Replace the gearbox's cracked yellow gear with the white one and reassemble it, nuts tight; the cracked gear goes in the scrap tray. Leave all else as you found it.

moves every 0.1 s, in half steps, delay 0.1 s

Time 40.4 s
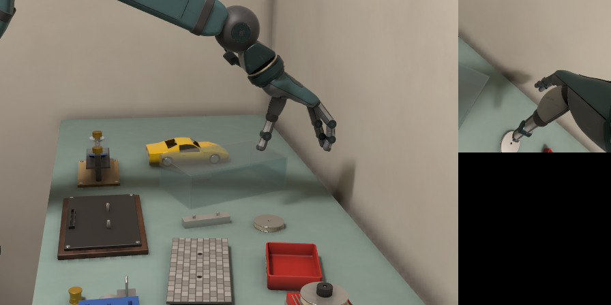C518 R531590539500600499598500520096t515488623i521606624m504606625e420513514

hold
B495500499
B482500497
B467500494
B454500491
B448501489
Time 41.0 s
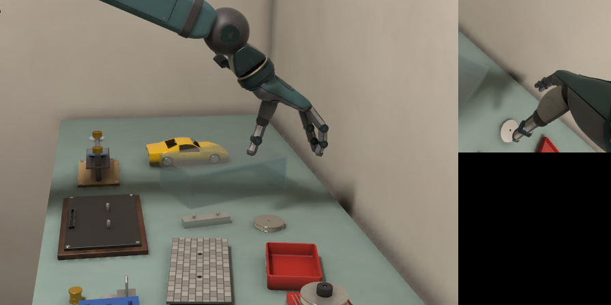C518 R525590530500600499598500519096t515488623i521606624m504606625e416513508

B450501489
B459500493
B473500497
B488500499
B499500505
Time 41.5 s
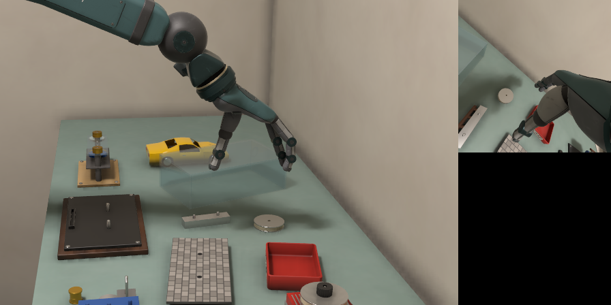C518 R511590511500600499599500516096t515488623i521606624m504606625e400513491

B502500517
B501500530
R498498500 B499500542
B499500552
R498500502 B500500560
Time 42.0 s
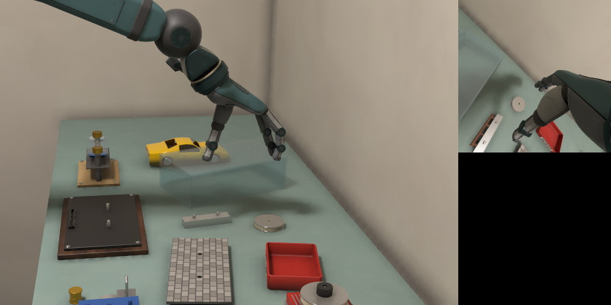C518 R507590527500600499597500525096t515488623i521606624m504606625e398513494

B500500568
R500500502 B500500573
B500500577
B500500578
B500500578
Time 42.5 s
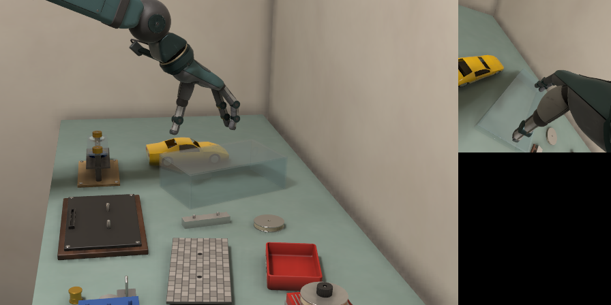C518 R487590568500600499587500550096t515488623i521606624m504606625e391513507

B500500576
B500500573
B500500568
B500500561
B500500552
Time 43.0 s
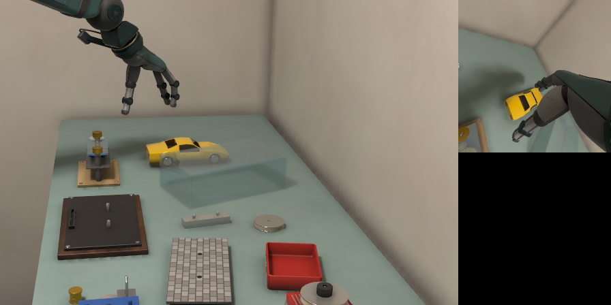C518 R456590602500600499570500572096t515488623i521606624m504606625e380513518

R500500500 B500500542
B500500531
R502500500 B500500520
hold
R502500498
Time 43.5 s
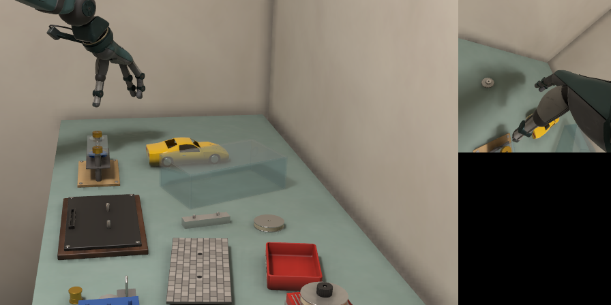C518 R440590614501600500560500580096t515488623i521606624m504606625e373513522

hold
hold
hold
hold
Rt518509502i501507497m500503500
Rt548539497i502520490m500516497
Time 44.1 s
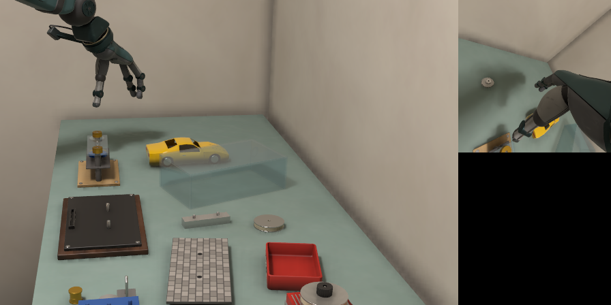C518 R440590614501600499561500580096t515488623i521606624m504606625e373513522

Rt560569479i504529482m500529491
Rt539589459i505531476m500538481
Rt500581455m500530481
Rt481552469m500516488
Rt480526484i500503496m500505495
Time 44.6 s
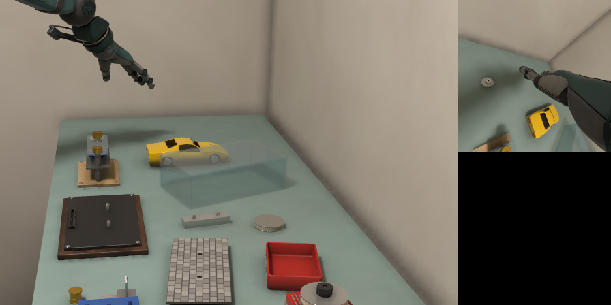C518 R440590614500600499561500580042t573587584i526639603m504649607e373513522

Rt490507497i497493506m500493506
Rt495489508i491464523m500460520
Rt489472513i492431524m500412506
Rt478459509i495423513m502405469
Rt469456497i498447502m503436451
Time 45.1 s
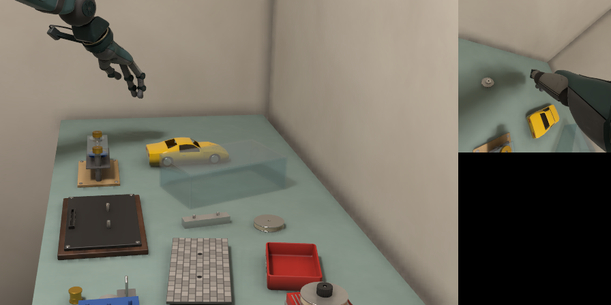C518 R440590614500600499561500580000t551585587i517591628m503586623e373513522

Rt475467495m502477461
Rt485481494
Rt494495496m500499495
R499498496t497498497i500497499
R497490482507502495500t498498498i501495498
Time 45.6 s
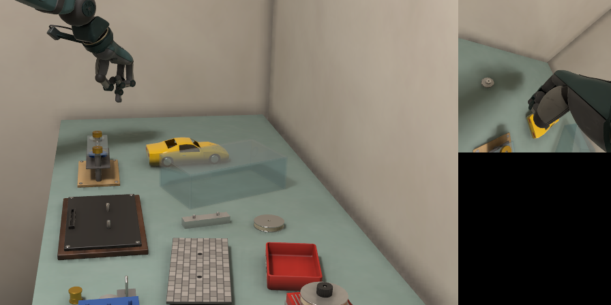C518 R440590614500600499561500580000t523546581i516553626m506543575e373513522

R495482462514504489500
R488482433520506484500t499499500
R484492411523510482500
R482504408523510482500
R481514418519508482500
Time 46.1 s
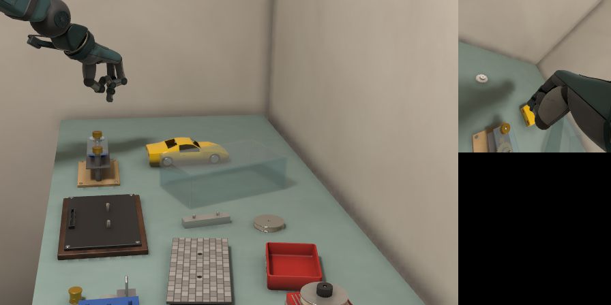C518 R438587599513598515564480574000t521544580i517548624m506544574e364505508

R488522441516506485500
R492524465514504487500
R497516484
hold
R502500498500500500500
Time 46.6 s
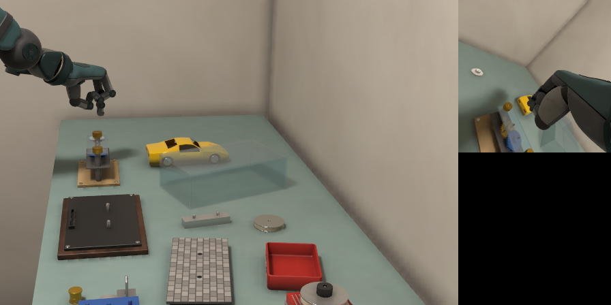C518 R436591588525593526564464568000t521544580i517548624m506544574e357503499

hold
hold
R499538506491500508500
R500572512484498515500
R500566512488498512500
R499536504493500507500
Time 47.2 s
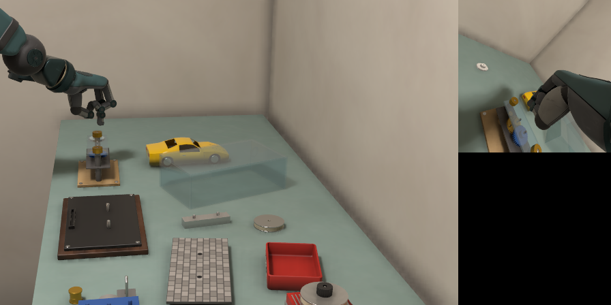C518 R435599589520596521565471570000t521544580i517548624m506544574e361504504

R498512498
R500504500
hold
hold
R503500520500498500500
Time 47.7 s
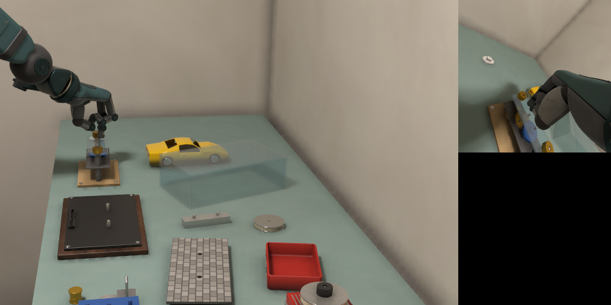C518 R435604589516597518566475571000t521544580i517548624m506544574e364505506

R505500538500494500500
R499502541500494500500
R489500530500494500500i499505502
R477498520500494500500i500499500
R471500509500494500500i500497499
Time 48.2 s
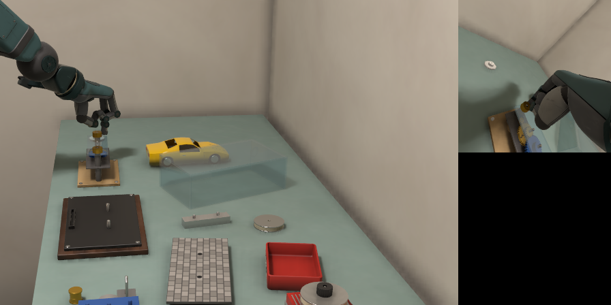C518 R435604597516597519563476574000t521544580i517550625m506544574e366506510

R467500496502496500500
R465500484i500498499
R482500469500502500500i500497499
R509498460500506500500i501496499
R533500468498510500500i500499500
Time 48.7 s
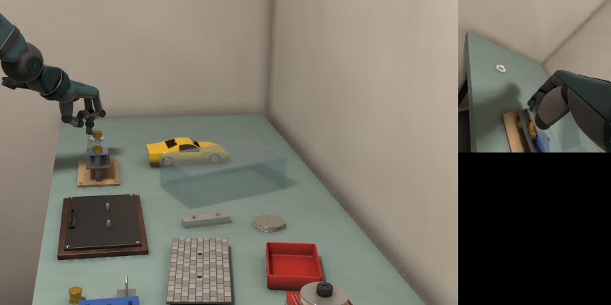C518 R428604594516597520561475575000t521544580i517549624m506544574e362505507

R546500484498510500500
R537500512500504500500
R520500531500498500500
R502500534500496500500
R491500530500494500500
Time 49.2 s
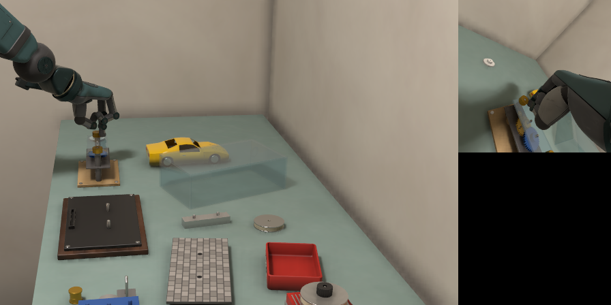C518 R436604593516597518565476572000t521544580i517548624m506544574e365506509

R478498522500494500500
R470498511500494500500
R469500495
R470500481500498500500
R481500463500502500500
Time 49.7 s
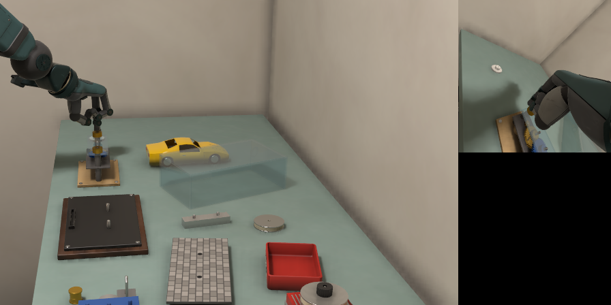C518 R431604598515597519561476575000t521544580i517550625m506544574e364506509

R498500454500506500500i501497499
R523500471500508500500i500497499
R542500497500506500500i500499500
R540500517i500501500
R527498526
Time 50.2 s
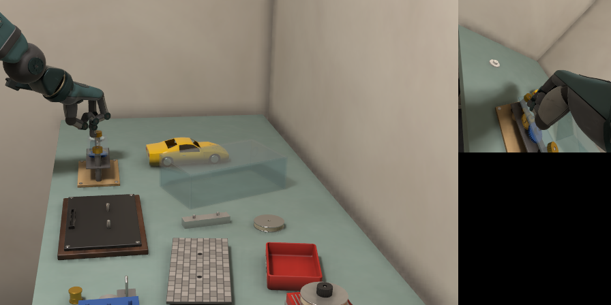C518 R432604591516597519564475573000t521544580i518545623m506544574e363505506

R508498531500498500500i500503501
R491500532500494500500
R476500525500494500500i499503501
R468500512500494500500i499503501
R467500496i499502500
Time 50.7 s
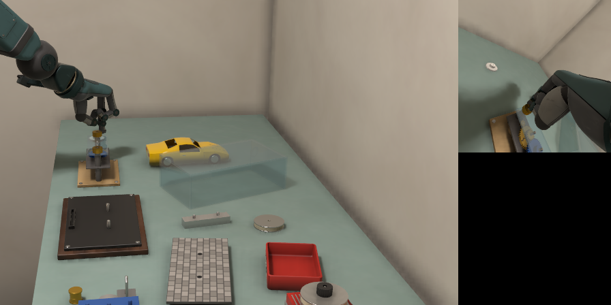C518 R434604598516597519562476574000t521544580i517548625m506544574e366506510

R472500481500498500500i500499500
R482500465500502500500i500499500
R496500454500506500500i500497499
R524500465500508500500i500495498
R546500494500508500500
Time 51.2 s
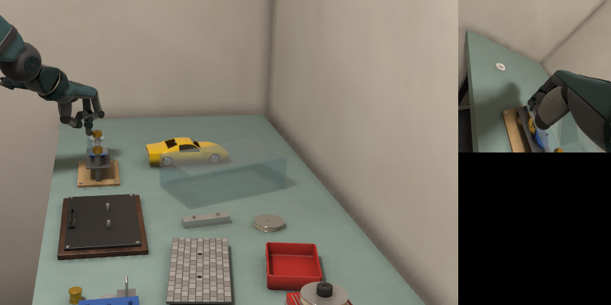C518 R428604592516597519562475574000t521544580i517550625m506544574e361504505

R540502517
R525498526500500500500i500502501
R510498531500496500500i500502501
R492500534500494500500i500503501
R476500525500494500500i500502501
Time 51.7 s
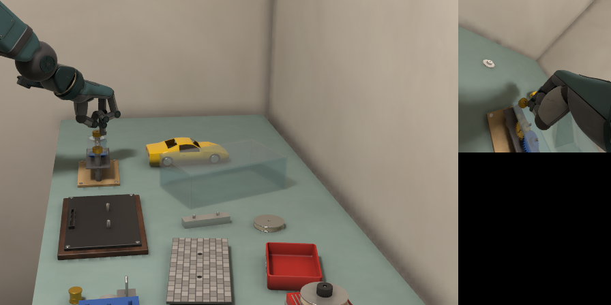C518 R436604595516597518564476573000t521544580i517548624m506544574e366506509

R469498510500494500500i499501500
R469500495500494500500
R470500481
R482500465502502500500i501495499
R498500454500506500500i501494498
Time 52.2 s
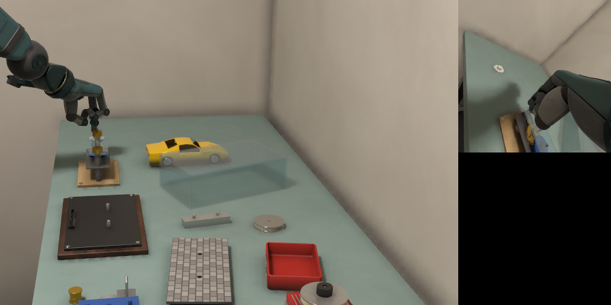C518 R429604596515597519560476576000t521544580i517551625m506544574e363505508

R528500465500510500500i500496499
R548498485500510500500i500501500
R536500498i500502501
R516500497
hold
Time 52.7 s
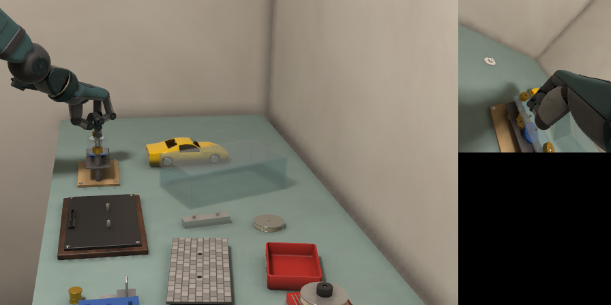C518 R435604590517597518565475572000t521544580i518546624m506544574e363505506

Ri499502500
R500500502
R503500518
R506500533500496500500i500502501
R501502538500494500500i500502501
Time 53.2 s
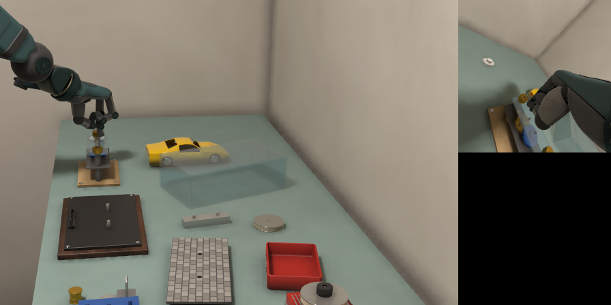C518 R435604592517597519565475572000t521544580i518546624m506544574e364505507

R491500532500494500500
R478498522500494500500
R469500510500494500500i500499500
R469500495
R470500481i500498499
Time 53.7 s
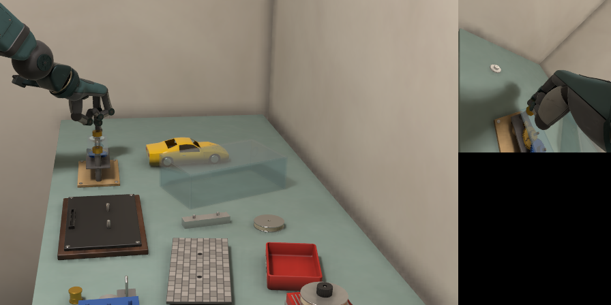C518 R431604598516597519561475575000t521544580i517550625m506544574e365506510

R482500465500502500500i500497499
R498498456500506500500
R523500471500508500500
R542500495500508500500i500502501
R540500517
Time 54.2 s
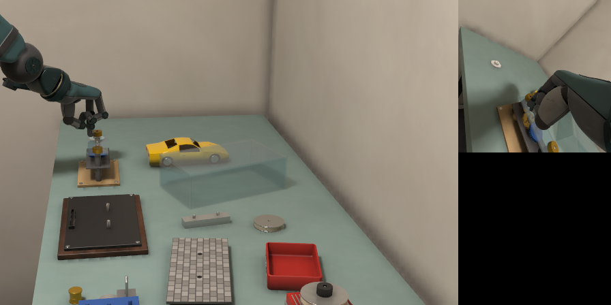C518 R431604590516597519564475573000t521544580i517546624m506544574e362504505

R525498528500500500500
R508500531500496500500
R491500532500494500500i499504501
R478500522500494500500
R470500511500494500500
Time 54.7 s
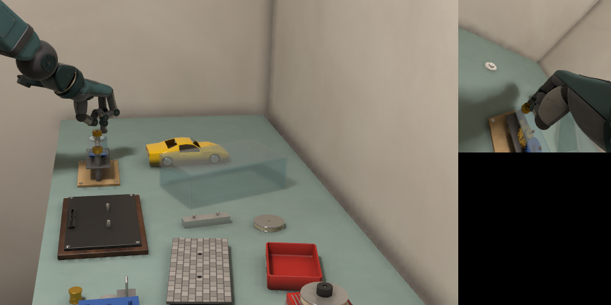C518 R434603597516597519563475574000t521544580i517550625m506544574e366506510

R469500495500496500500i499503501
R472500481i499503501
R484498464500502500500i499502501
R498500456500506500500i500497499
R526500465500508500500i500494498
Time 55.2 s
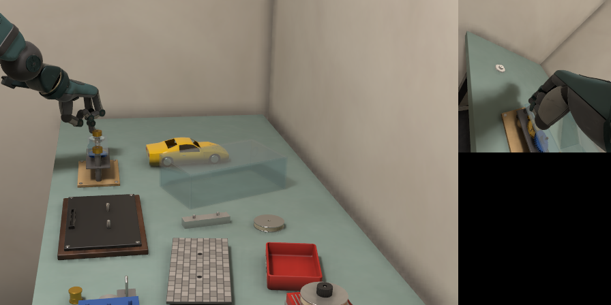C518 R427604594516597519561475575000t521544580i517557627m506544574e362505507

R550500485500508500500i500493498
R543502515
R525500528i500501500
R510500531500498500500
R492500534500494500500i499504501
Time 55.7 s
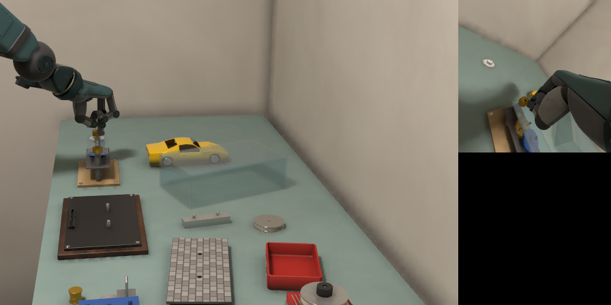C518 R436603594516597519564475572000t521544580i518545624m506544574e365505508

R476500525500494500500i500499500
R469500510500494500500i500498500
R469500495500496500500i500496499
R473500483i500498499
R483500462500502500500
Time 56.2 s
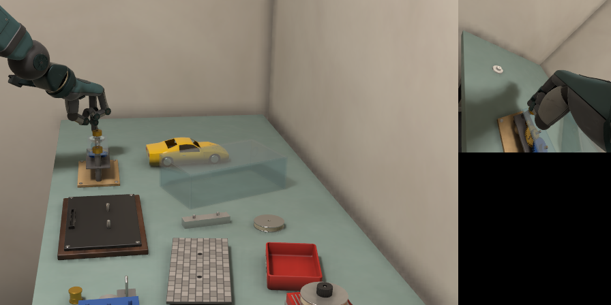C518 R430603597516597519561475576000t521544580i517548625m506544574e364505509

R498498454500506500500
R521498472500508500500
R542500499500508500500i500502501
R542502517
R525500526498500500500i500502501
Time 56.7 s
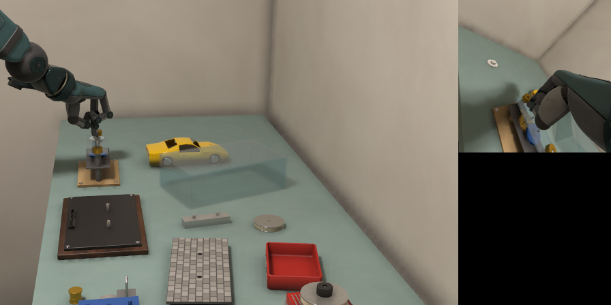C518 R434603591516597519565475572000t521544580i518544623m506544574e363505506

R508500531500496500500i499503501
R492500534500494500500i499504501
R478500524500494500500
R469498510500494500500
R471498495i500499500
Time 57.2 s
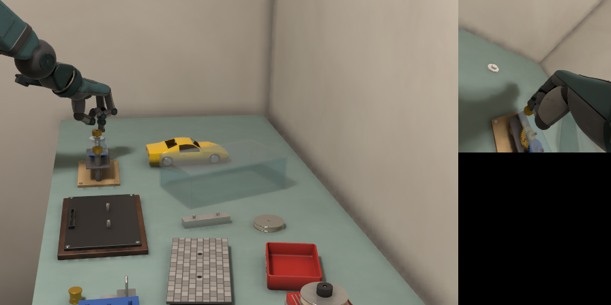C518 R433603598515597519562476575000t521544580i517550625m506544574e365506510

R472500481500498500500
R482500465500502500500i500498499
R498500454500506500500i500498499
R527500467500508500500i500499500
R546500486500510500500i500498500
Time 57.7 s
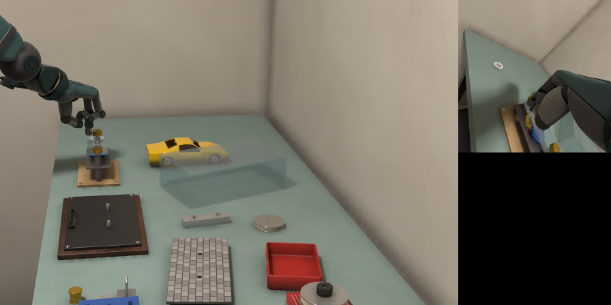C518 R429603590516597519563475574000t521544580i517548624m506544574e361504505

R538502497
Ri500501500
Ri500502501
Ri500502501
R502498498
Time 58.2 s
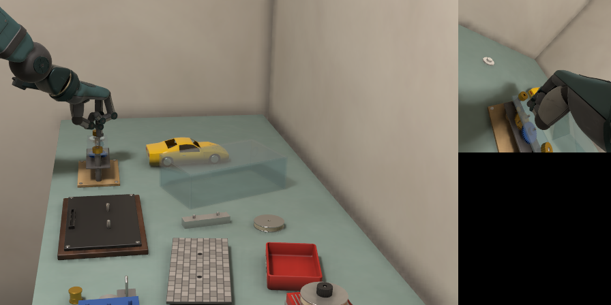C518 R435603590517597518566475571000t521544580i518547624m506544574e363505506

R500486498
R499474496500500500500
R505470481500504500500
R511474459500508500500
R513484437500512500500
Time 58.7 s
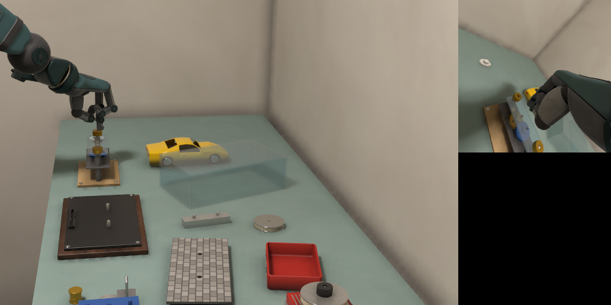C518 R436598587517597518567475570000t521544580i518547624m506544574e361504503

R515494422500514500500
R514506416500516500500
R511514423500516500500
R508522440498512500500
R505526459498508500500
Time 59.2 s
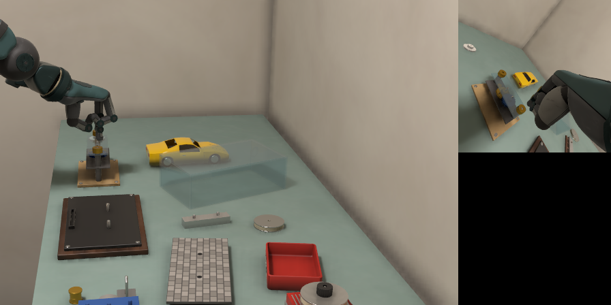C518 R438599567519597516576475561000t521544580i518547624m506544574e355502495

R504526477
R503522491
R502512498
hold
hold
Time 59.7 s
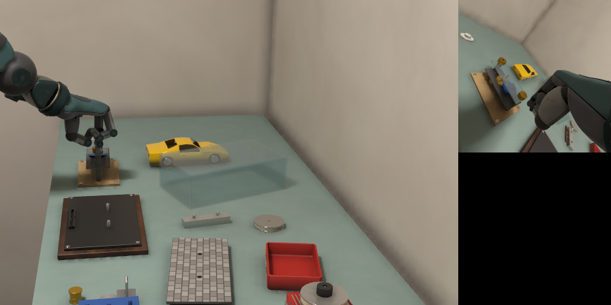C518 R439604563520597515577475559000t521544580i518547624m506544574e356502495

hold
R507500519500498500500
R513500538500494500500
R507502541500494500500
R493500532500494500500
R480498522500494500500
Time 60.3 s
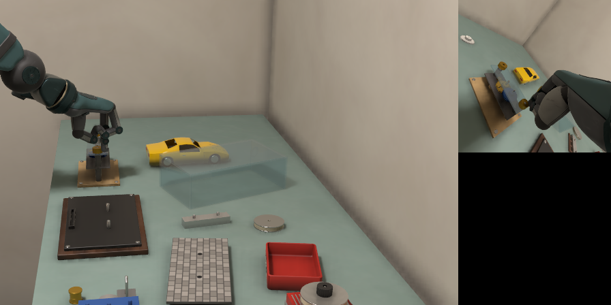C518 R441604569519597515575476561000t521544580i518548625m506544574e359503498

R472500515500494500500
R464500504500494500500i500498499
R462500491
R479500471500502500500
R501500459500508500500
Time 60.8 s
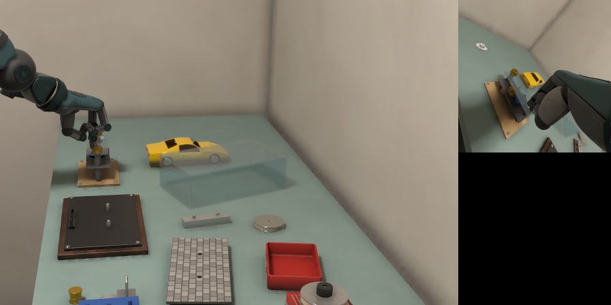C518 R434604571518597516572476565000t521544580i518546624m506544574e356502497

R526500463500510500500
R541500477500510500500
R539500503i500502501
R525500526500498500500
R508498535500494500500
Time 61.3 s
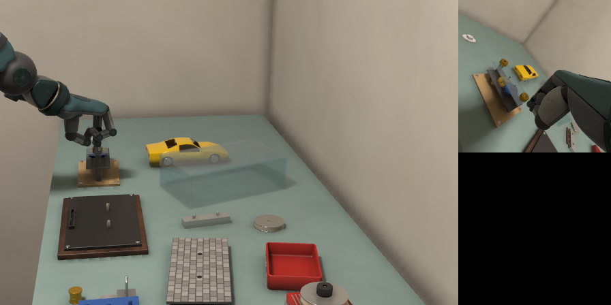C518 R439604565519597515576475560000t521544580i518545624m506544574e357502496

R496498533500494500500i499502501
R482500525500492500500
R472500515
R468500502500496500500
R467500488
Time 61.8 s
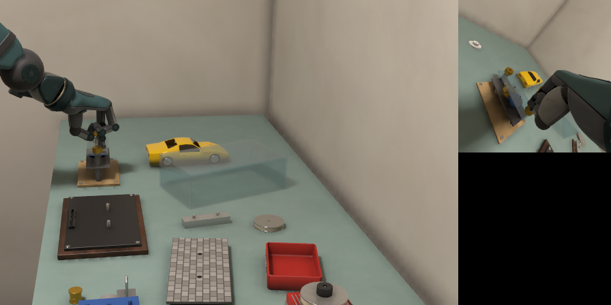C518 R438604572518597516573476564000t521544580i517549625m506544574e359503499

R476500468500502500500i500498499
R490498455500506500500
R518498466500508500500
R541500489500508500500
R543502511
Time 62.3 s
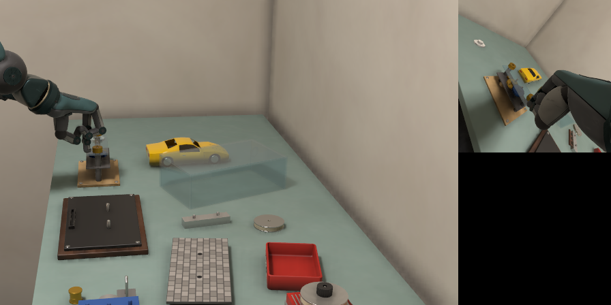C518 R434604565519597516575475562000t521544580i518545624m506544574e354502494

R530500521500500500500i500502501
R511498528500496500500
R498500533500494500500
R481500528500492500500i500502501
R470500515500492500500
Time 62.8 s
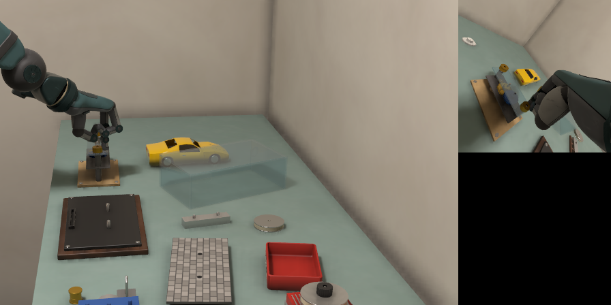C518 R440604571519597515575476562000t521544580i517548625m506544574e360503499

R467500500i499500500
R469498485
R476500468500502500500
R490500455500506500500i500497499
R520500464500510500500
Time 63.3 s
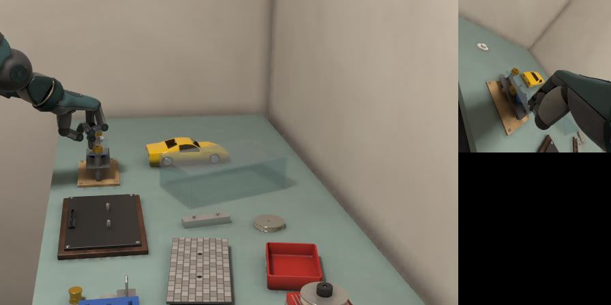C518 R433604570518597516572476565000t521544580i517550625m506544574e355502495

R543500488500508500500
R543500511
R530498523
R513498530500496500500
R498500533500494500500i500503501
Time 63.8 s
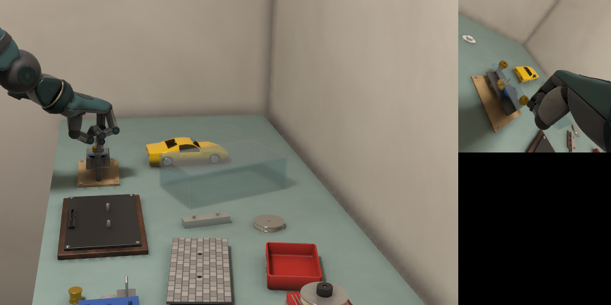C518 R440604567519597515576476561000t521544580i518546624m506544574e358502497

R482500525502494500500i500501500
R472500515502494500500
R468500502500494500500i500501500
R469500485i499502501
R476500468500502500500i499503501
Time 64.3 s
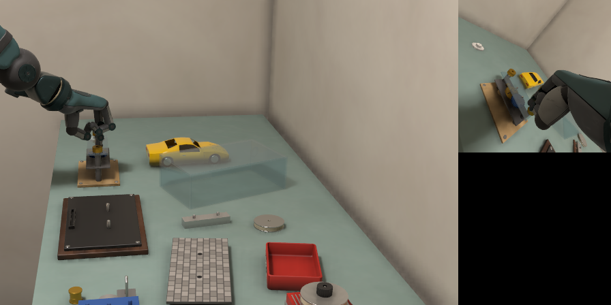C518 R436604572518597516572475565000t521544580i517550625m506544574e358502498

R490500455500506500500i500495499
R523498457500510500500i501489497
R550498463500514500500i500484496
R553498464i498484495
R505500493500500502500i496489496 B500500500
